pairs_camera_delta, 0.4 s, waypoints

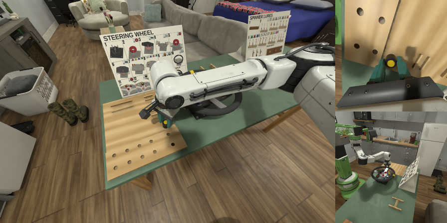R -8 45 487, 0 62 78, -80 -47 38, 34. Base. Camera 437, 0 -63 -78

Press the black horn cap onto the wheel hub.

position x=+0 y=-3 z=-4 grip=-13 | base forward=+0 left=+0 turn_left=+0.0
